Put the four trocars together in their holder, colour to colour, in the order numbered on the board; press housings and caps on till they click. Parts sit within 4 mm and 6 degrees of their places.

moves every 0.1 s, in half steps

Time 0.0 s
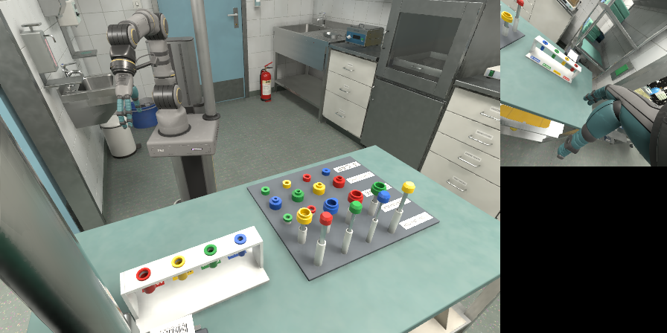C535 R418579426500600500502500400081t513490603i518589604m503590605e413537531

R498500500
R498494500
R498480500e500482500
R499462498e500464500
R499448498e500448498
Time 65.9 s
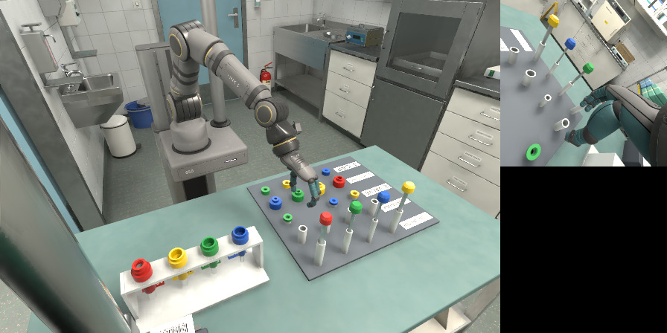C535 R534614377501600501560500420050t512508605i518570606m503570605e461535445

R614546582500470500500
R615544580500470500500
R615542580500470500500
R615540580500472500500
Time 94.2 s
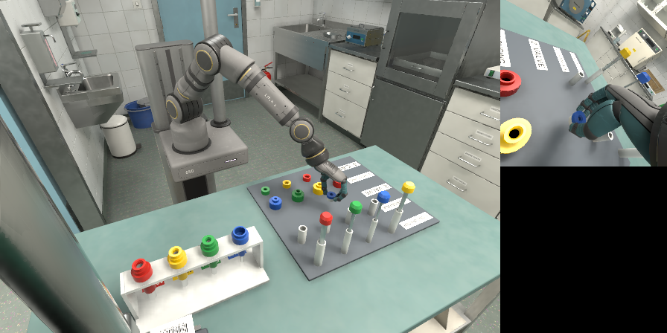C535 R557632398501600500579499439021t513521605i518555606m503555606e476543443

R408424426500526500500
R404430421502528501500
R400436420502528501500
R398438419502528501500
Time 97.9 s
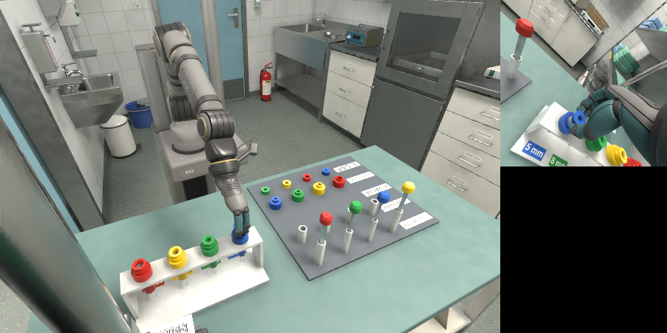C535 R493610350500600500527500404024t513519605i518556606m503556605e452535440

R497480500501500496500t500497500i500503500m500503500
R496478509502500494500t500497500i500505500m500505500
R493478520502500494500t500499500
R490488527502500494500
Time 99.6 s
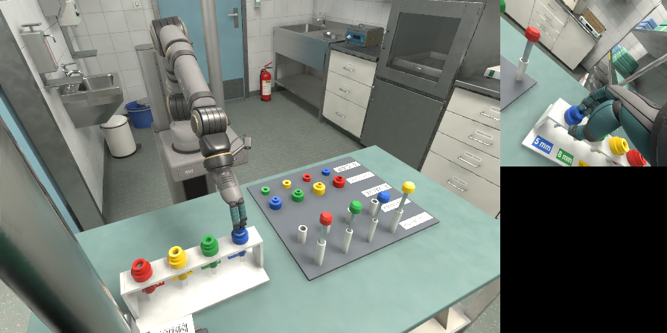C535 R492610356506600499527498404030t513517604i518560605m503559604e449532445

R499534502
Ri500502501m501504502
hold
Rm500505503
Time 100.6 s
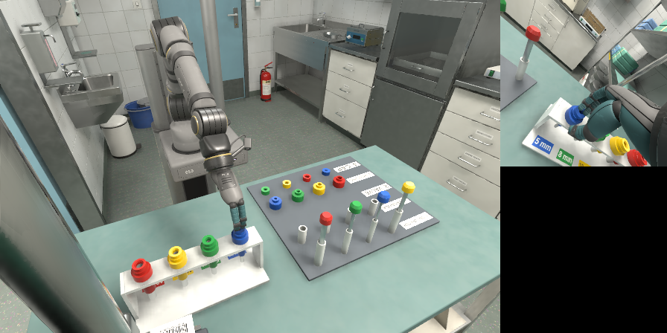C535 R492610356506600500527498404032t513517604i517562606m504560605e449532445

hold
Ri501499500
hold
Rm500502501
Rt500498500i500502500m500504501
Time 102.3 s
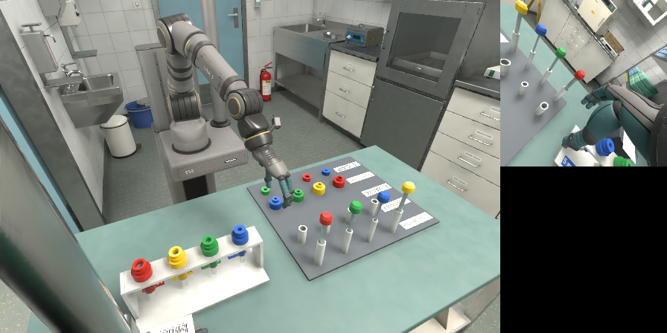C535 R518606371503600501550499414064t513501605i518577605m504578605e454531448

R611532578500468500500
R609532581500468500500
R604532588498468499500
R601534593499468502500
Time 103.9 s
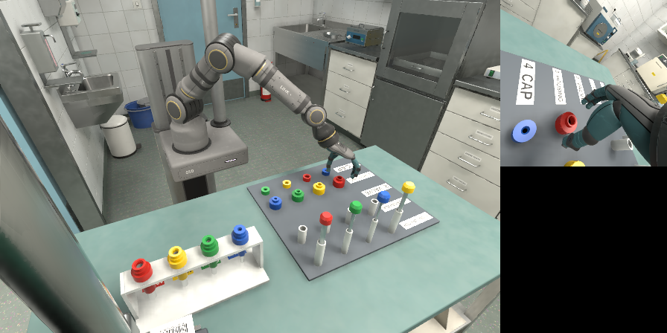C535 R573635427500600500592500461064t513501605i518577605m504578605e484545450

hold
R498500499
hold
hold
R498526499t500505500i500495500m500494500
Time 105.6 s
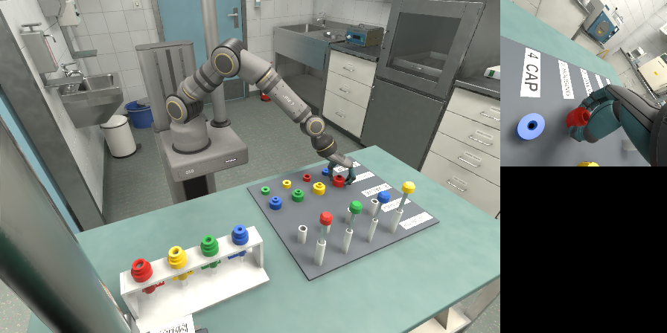C535 R573641427500600500592500460032t513516604i518560605m503561605e487548451

R458432455501512498500
R436430432500520500500
R419436414500524500500e430456484
R409444407500528500500
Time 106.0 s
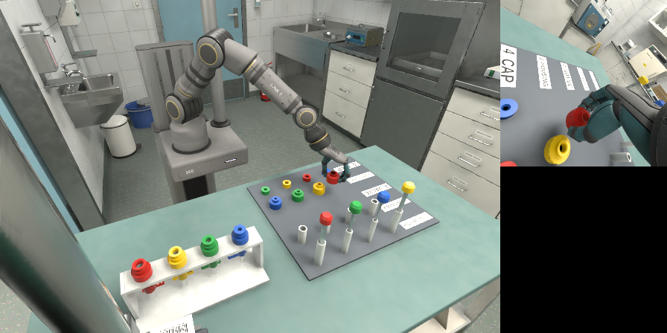C535 R563630416500600500587500451032t513516604i518559605m503560605e478541449

R404452401500530500500
R403458398500532500500
R402462397502532501500
R402464397502532501500
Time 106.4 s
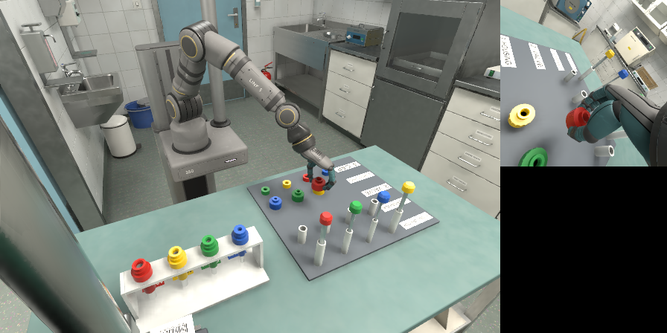C535 R547623399500600500577500436032t513516604i518559605m503560605e468536448

R400464399500532500500
R399462400500532500500
R399462400500532500500
R398462402500534500500
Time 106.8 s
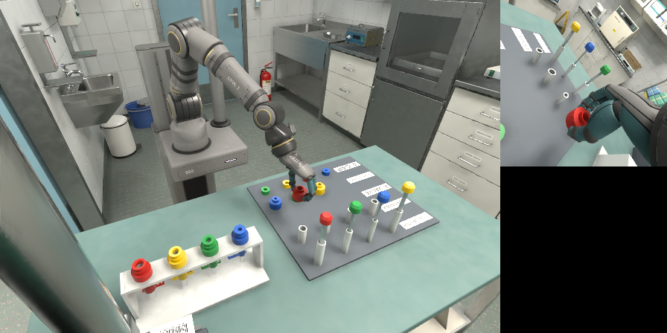C535 R530617382501600500564500423032t513516604i518559605m503560605e460533447

R398460402500534500500
R396460405499534502500
R393458408500532500500
R390458413500532500500
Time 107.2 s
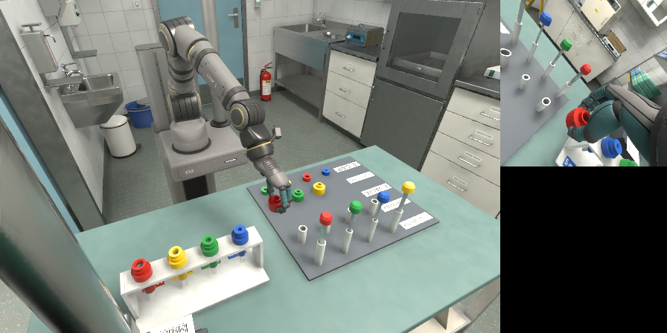C535 R513611367501600500548500412032t513516604i518559605m503560605e455533446

R386460418500532500500
R384464421499532502500
R381468426500532500500
R377472428500532500500
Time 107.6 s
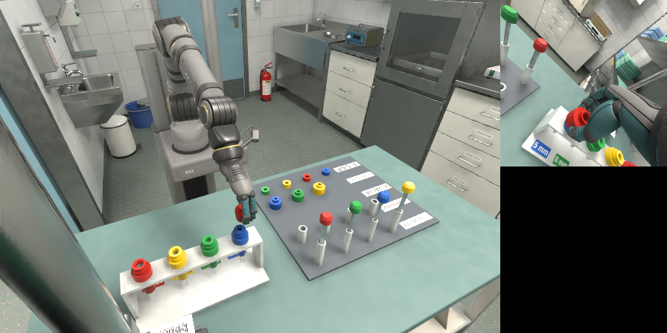C535 R494605354501600500531500405032t513516604i518559605m503560605e451532445

R373476430500532500500
R372480435502532501500
R371482436499532502500
R370486438500532500500
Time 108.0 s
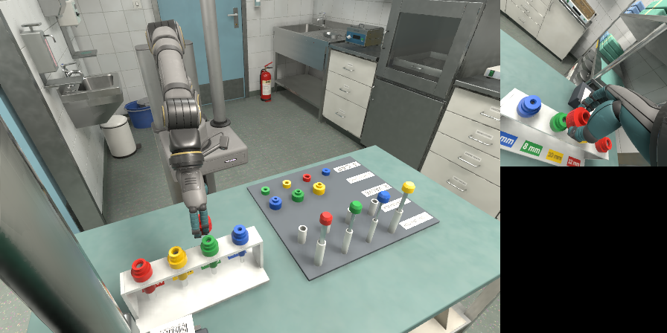C535 R472601343501600500513500401032t513516604i518559605m503560605e447533442

R368490437500532500500
R371502439500530500500e470524463
R379514442499528502500
R398530454499522502500
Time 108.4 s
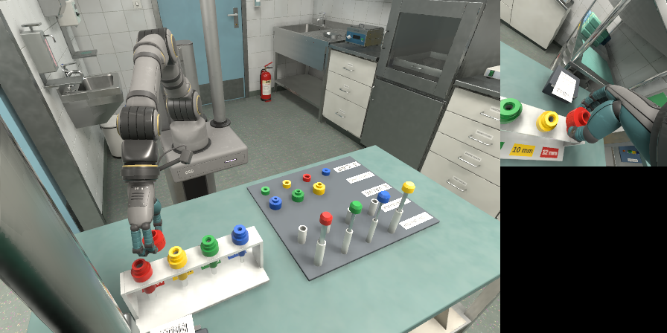C535 R451602333501600500495500400032t513516604i518559605m503560605e442537436

R429540469500516500500
R460540481500510500500
R481526492
R495512496
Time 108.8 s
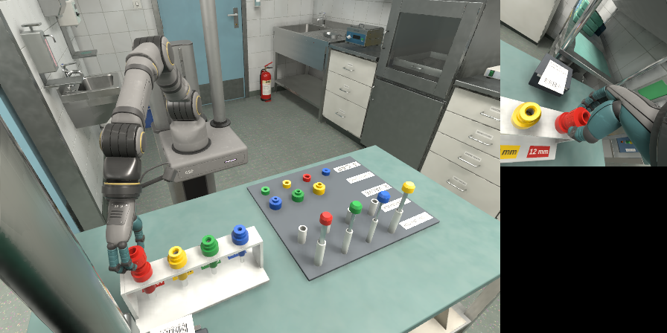C535 R444608330501600500490500401032t513516604i518559605m503560605e440540432

hold
hold
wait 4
R502500501
hold
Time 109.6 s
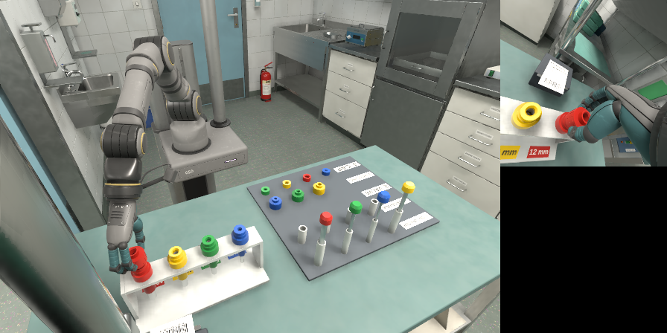C535 R444608330501600500490500401032t513516604i518559605m503560605e440541432

hold
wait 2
R501498496
R502498494
R502500494
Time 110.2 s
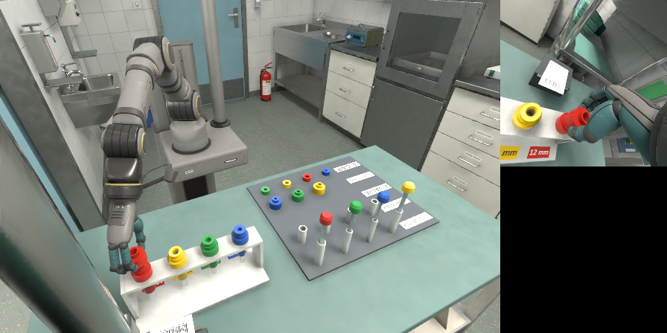C535 R445608330501600500490500401032t513516604i518559605m503560605e441541432

R502506497
R501514498
R500522500
R500526500
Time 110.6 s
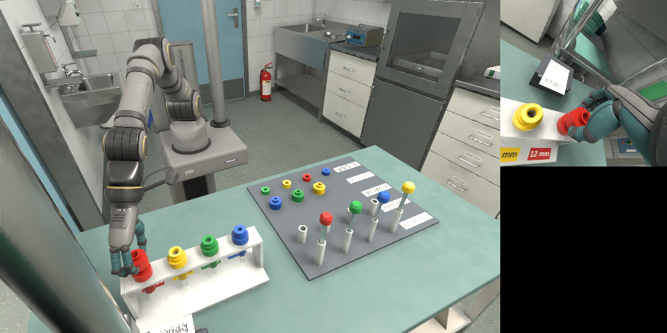C535 R445610329501600500490500401032t513516604i518559605m503560605e441541431

R500524500
R500516500
hold
R498502499
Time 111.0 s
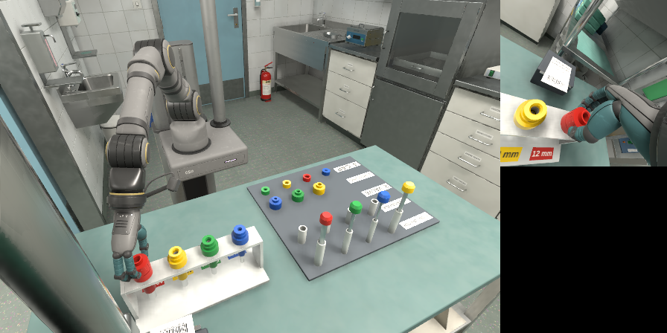C535 R445613329501600500490500401032t513516604i518559605m503560605e441542430

hold
hold
R500500500
Rt500507499i500496499m500498499
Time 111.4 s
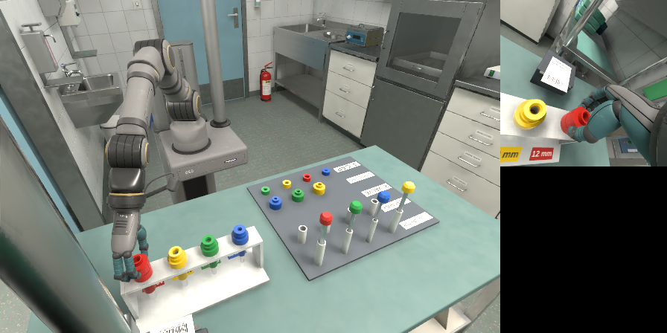C535 R445613329501600500490500401032t513516604i518559605m503560605e441542430

R500498500t500501500i500500501m500499500
Rt500499500i500501500m500501500
R500496500t500498500i500501500m500502500
R500486500t500498500i500502499m500502500
R500468500500500497500t500498500i500503500m500503500
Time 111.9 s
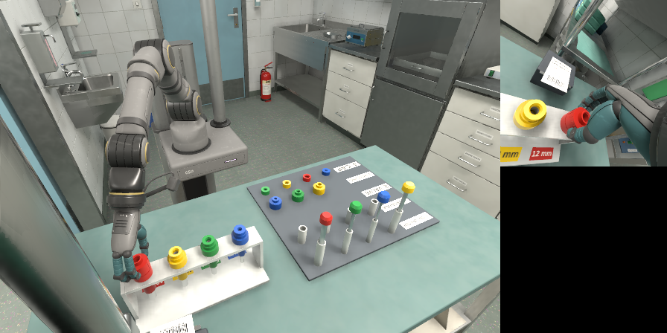C535 R445612329501600500490500401036t513513604i518561605m503562605e441542430

R500456507t500497500i500504500m500504500
R500456520499500494500t500499500i500504500m500504500
R501468533i500503500
R502484541499500494500
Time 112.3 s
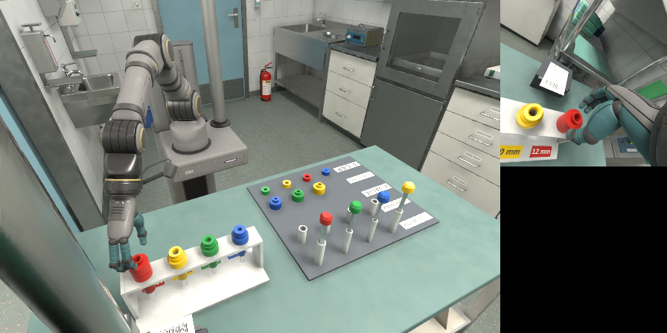C535 R445606332503600500490500401043t512511604i518566605m503566605e440539434

R501496536
R501502523
hold
hold
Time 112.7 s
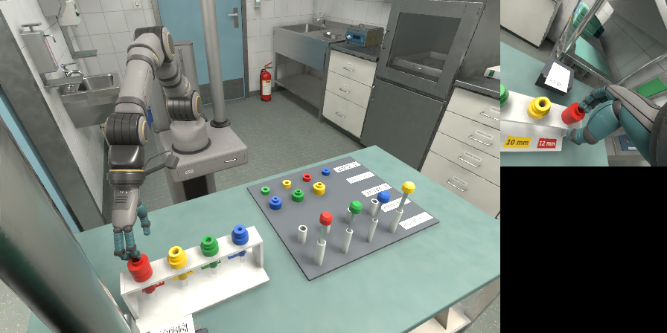C535 R445605336504600499490500401043t512511604i518566605m503567605e440536438

hold
R500502500
R500508500
R500520500
R498530499
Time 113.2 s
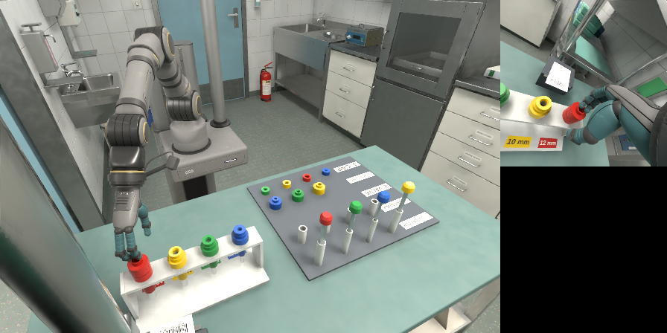C535 R446606336505600499489500401043t512511604i518566605m503567605e440536438

R500536500
R499542502
R499542502i499501500
Rm500502502
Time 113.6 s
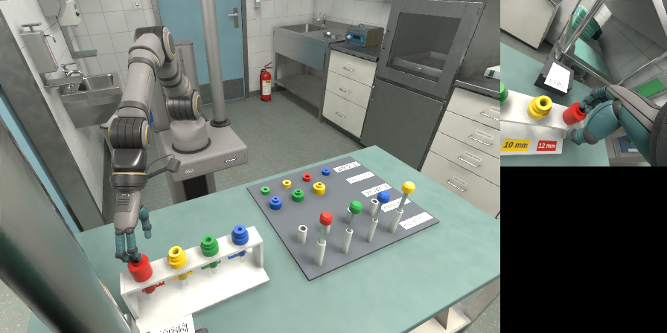C535 R446607336504600495490496401042t512511604i518566605m503566604e440536438

Ri499502501m500503503
R499538502
hold
Ri499503501m501504503
R499526502
R499506502i499504501m501505504
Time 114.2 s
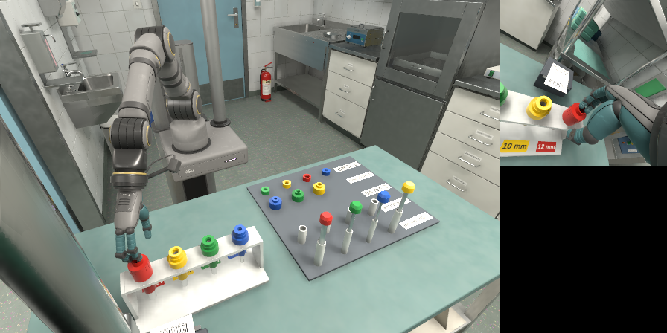C535 R446607336504600495490495401042t512511604i518566605m503565604e440536438

R499496502m501505504
R500496500m501505504
R500498500i500499500
Rm500505501
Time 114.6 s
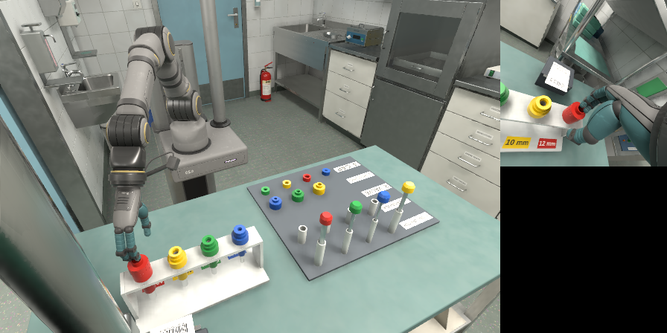C535 R445606337504600498489499401045t512511604i517569606m504568607e440536438

hold
hold
Rm500503500
Rt500496500i500504499m500507499
R500498500t500490500i500509499m499514498
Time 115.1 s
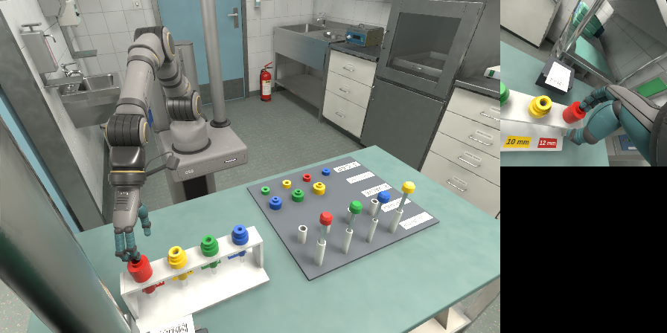C535 R445606337504600499489499401046t512511604i517568605m504570607e440536438

R501490498i500509500m499514498
R503478500m500508499
R512468504500496500500m500499500
R533460512500490500500m500495500
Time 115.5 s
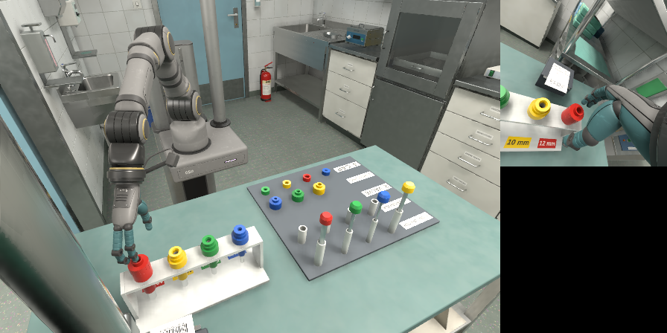C535 R446604337504600499490500401066t512502604i517577605m503582605e440536439

R564464521500484500500
R595478529502478501500
R616496537502474501500
R626512541502470501500
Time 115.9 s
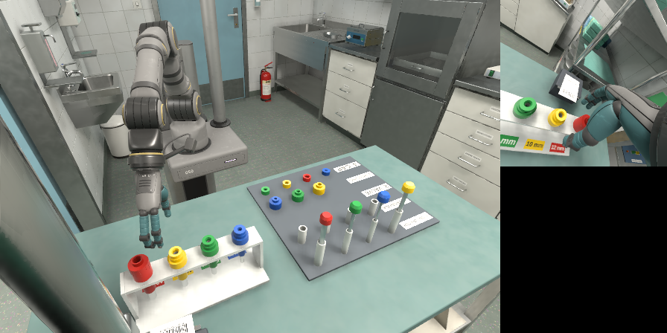C535 R459599341504600500501500400064t512501604i517577605m503578605e443533442

R629520544499468502500
R628526545500468500500
R625528548500470500500
R623530552500470500500
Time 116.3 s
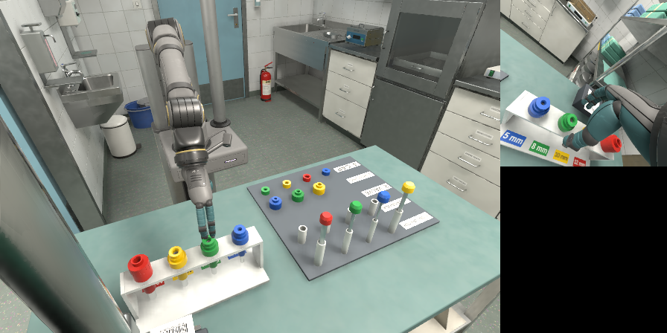C535 R480603348503600501519500402064t512501604i517577605m503578605e447533444

R621532555500470500500
R619534561499468502500
R615536566500468500500
R609538574499468502500
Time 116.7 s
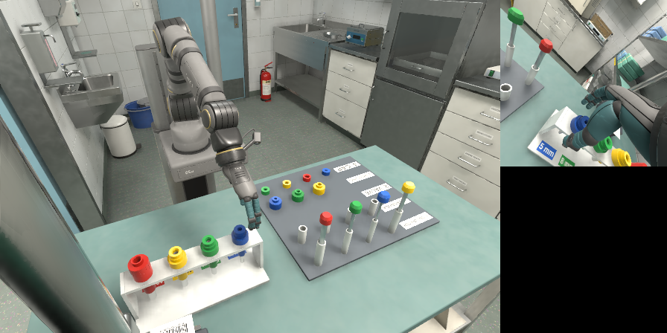C535 R501608358502600501536500407064t512501604i517577605m503578605e451533445

R603536579500468500500
R600536587500468500500
R595534591502468501500
R591534595500468500500
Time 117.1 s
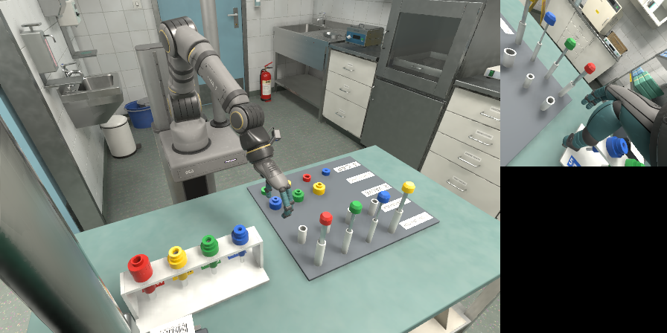C535 R518615372502600501552500415064t512501604i517577605m503578605e456533446

R589532599499468502500e521500508
R587530602500468500500e523500509
R583528604500468500500e525502510
R582528606500468500500
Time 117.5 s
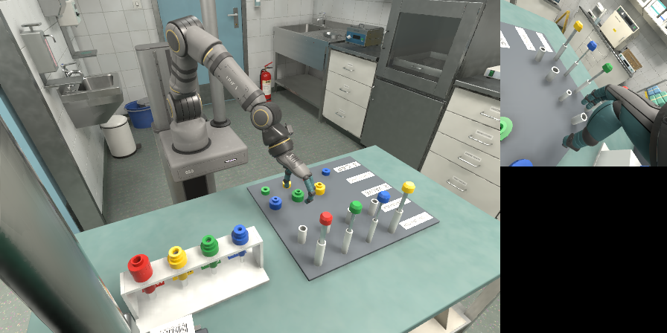C535 R532620389501600501567500426064t512501604i517577605m503578605e460533448

R578530608500466500500
R578532608500466500500
R573538604500468500500
R570546597499470502500
